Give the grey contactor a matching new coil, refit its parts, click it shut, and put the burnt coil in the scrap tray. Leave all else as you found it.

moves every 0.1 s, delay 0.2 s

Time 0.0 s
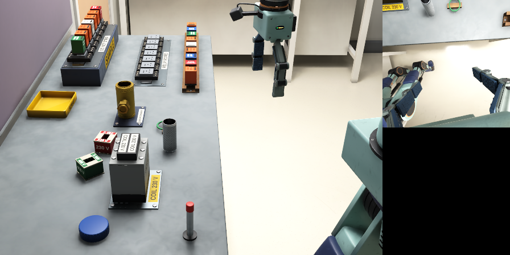C531 R544625515500600500481500598138e561494454

hold
B500499500
B500497500
B500494500
B500491500
B500489500
B499486500
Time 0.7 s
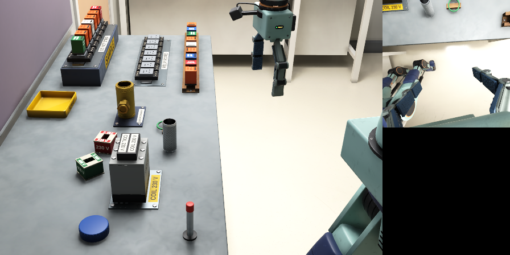C531 R543625516500600500481500598138e561494456

B499483500
B499480500
B500478500
B500476500
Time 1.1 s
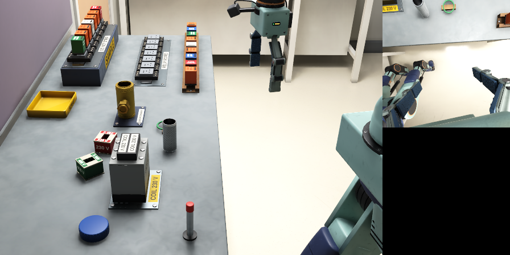C531 R542625522500600500481499598138e560494462

B499474500
B499471500
B499469500
B499468500
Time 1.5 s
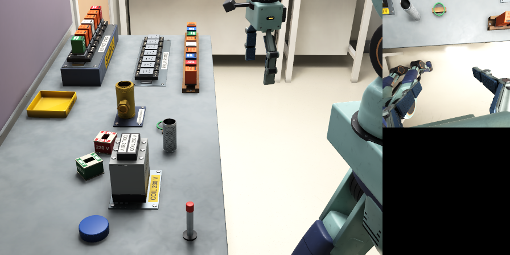C531 R541625533500600500481500598138e558494472

B499467500
B500465500
B500463500
B499462500
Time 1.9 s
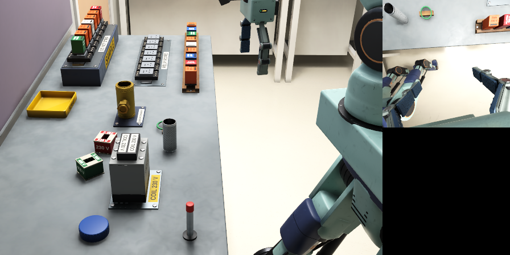C531 R538625549500600500481500598138e555494490

B499463500
B499462501
B499461501
B499460500
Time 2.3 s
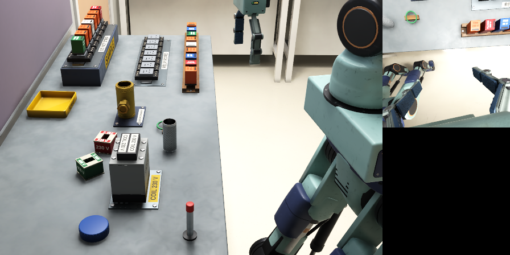C531 R535625563500600500481500598138e553494502

B499460500
B499461500
B499463500
B499463500
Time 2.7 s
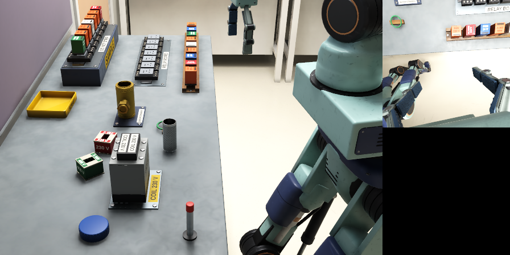C531 R532625580500600500481500598138e550494519

B499464500
B499465500
B499466500
B499468500
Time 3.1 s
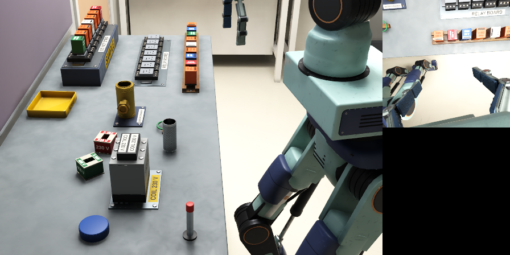C531 R529625599500600500481500598138e547494540

B499469500
B499471500
B499473500
B500476500
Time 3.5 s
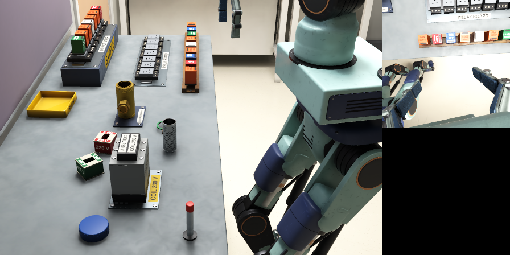C531 R527625612500600500481500598138e544494553

B500478500
B500480500
B499482500
B499485500
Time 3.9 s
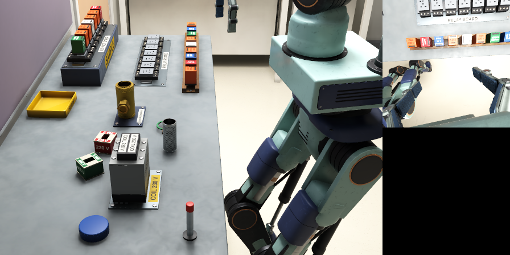C531 R525625622500600500481500598138e543494561

B500488500
B500491500
B500493500
hold
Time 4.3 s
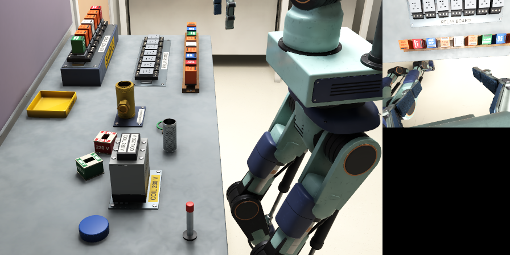C531 R524625629500600500481500598138e542494568

hold
hold
hold
hold
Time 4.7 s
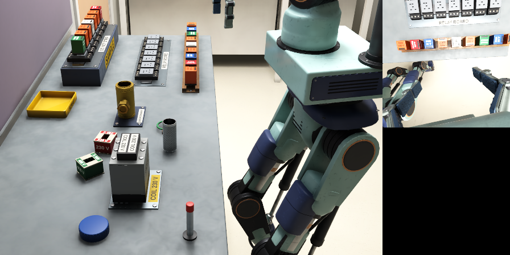C531 R523625630500600500481500598138e541494570

R499494497500499500500
R497488492500498500460
R492486478500494500460
R488488464499490500460
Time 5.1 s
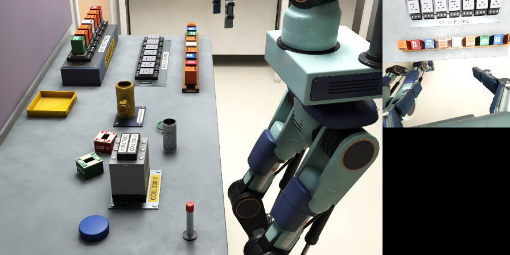C531 R523624630500600500480500598138e542493569

R484492454500488500468
R482497450500487499500
R482499450499487499500
R482500450499488500500
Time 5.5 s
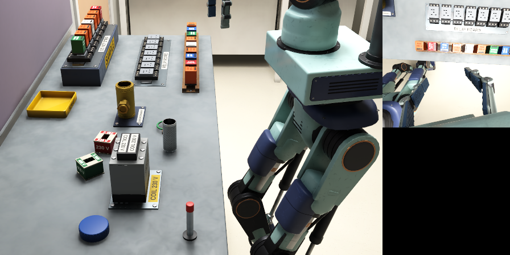C531 R518619616500600501467499595098e545488558

R482500450499489500500
R482500448499488500500
R482500450499488500500
R482500450499488500500
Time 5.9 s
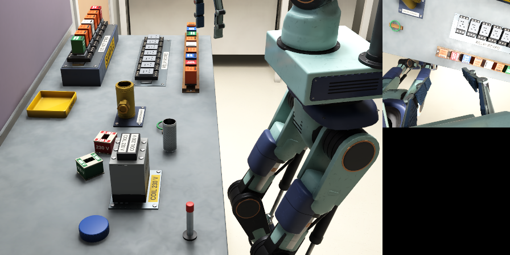C531 R510619593500600500450500587094e547484547

R482500450499489500500
R482500449499489500500
R482499450499488501500
R482500450499488501500
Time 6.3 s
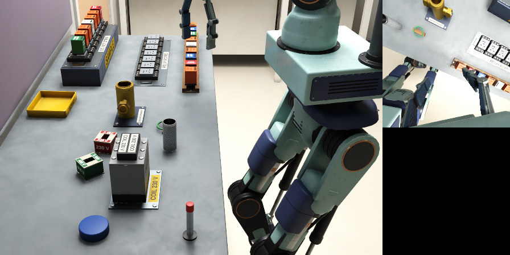C531 R501619568501600501434500575094e549482538

R482500450499489500500
R482500450499489500500
R481500450499488500500
R482500450499488500500
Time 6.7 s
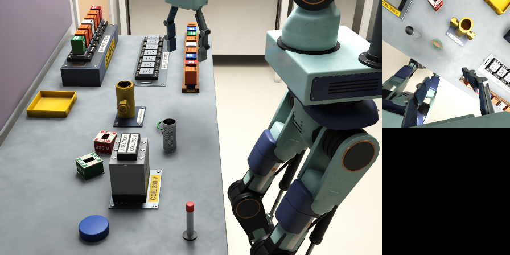C531 R493619546500600501421500562094e548482533

R481500450499488500500
R482501449499488500500
R481501449499488501500
R481500449499488501500
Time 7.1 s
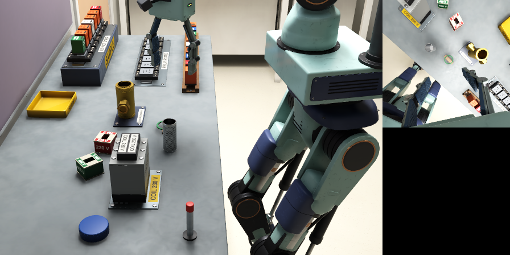C531 R486619526501600501412500548094e543483530

R482500450499488500500
R482500451499489500500
R482500450499489500500
R481500449499488501500
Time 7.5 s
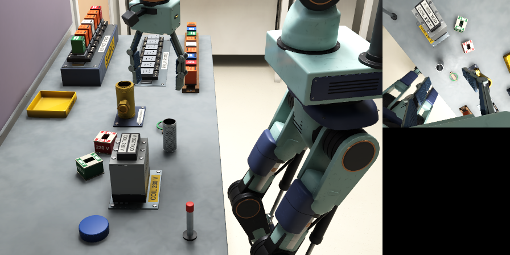C531 R477619503500600501405500531094e534486525

R482502451499487501500
R483504454500486501500
R486507462500489500500
R490509470499493500500
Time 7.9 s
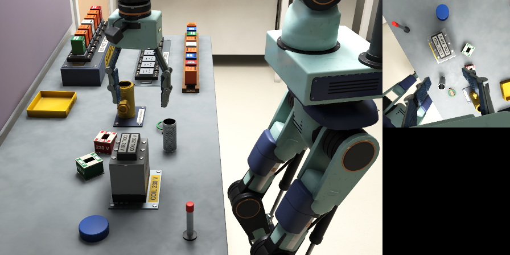C531 R469619481500600500401500513094e524492518

R494509483499496501500
R497508492
R499505498
hold
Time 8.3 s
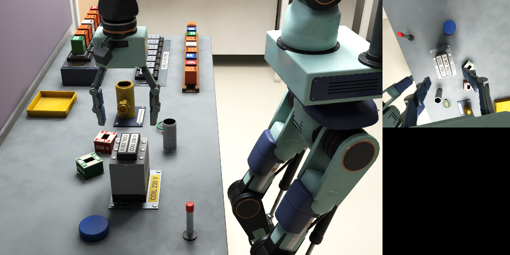C531 R464623468500600501400500501094e517498511

hold
hold
hold
R500506495
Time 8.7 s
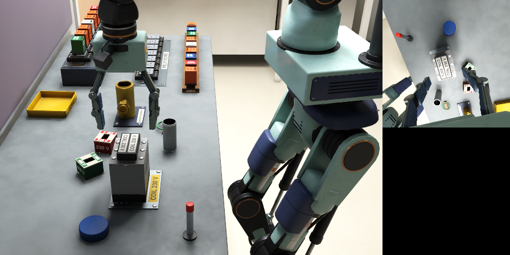C531 R464624467500600500400500501094e516498511

R501514490
R501525488
R501533490
R501534494
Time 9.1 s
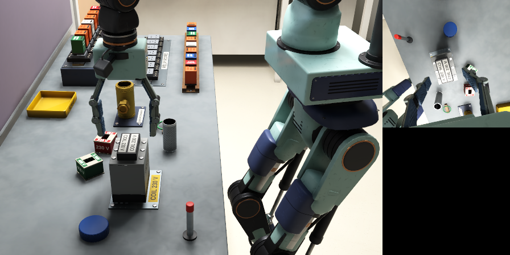C531 R464630464500600500400500501094e513502508

R500528498
R500519500
R500511500
R500505500
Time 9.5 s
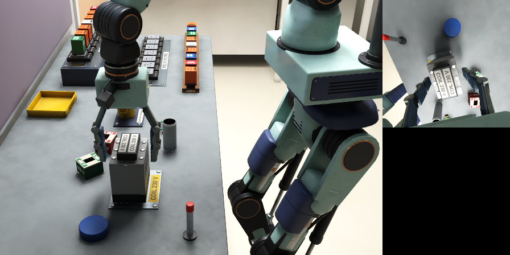C531 R465642462500600500400500501094e508507504

hold
hold
R500500500500501500463
hold
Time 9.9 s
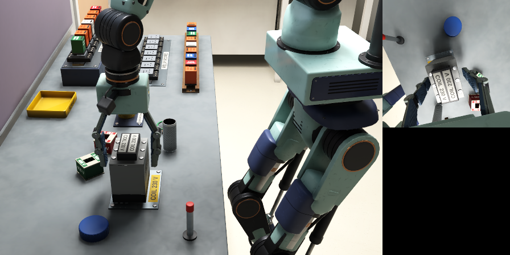C531 R465644462500600500400500501094e507509503

hold
hold
hold
hold
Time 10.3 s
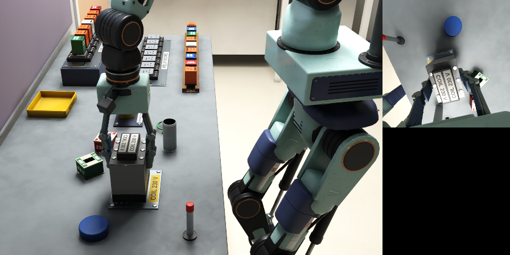C531 R465644462500600500400500502070e507509503

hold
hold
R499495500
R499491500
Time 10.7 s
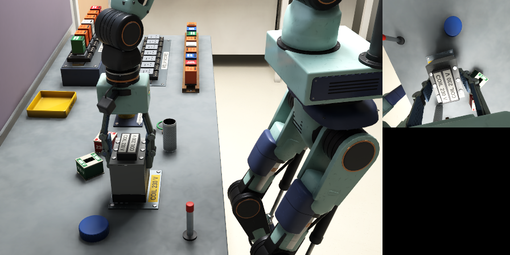C531 R465644462500600500400500502069e507509503

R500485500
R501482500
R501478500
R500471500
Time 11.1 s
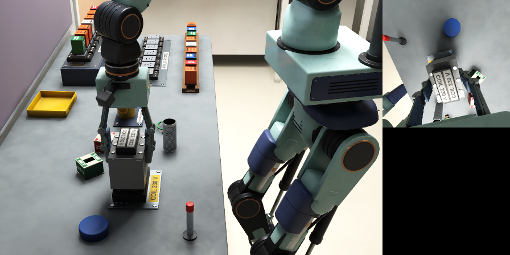C531 R465640462500600500400500502070e509507504

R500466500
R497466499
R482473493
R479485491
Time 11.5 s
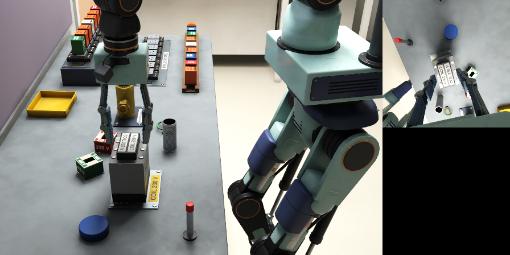C531 R465626462499600500400499502057e514501507

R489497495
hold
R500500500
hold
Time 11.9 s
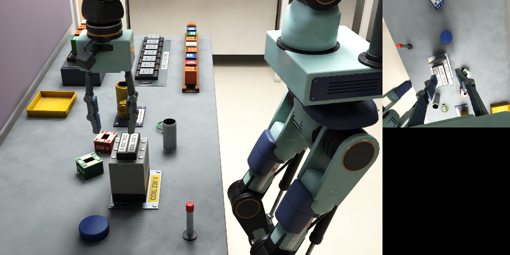C531 R459621460500600500400500502057e513501508

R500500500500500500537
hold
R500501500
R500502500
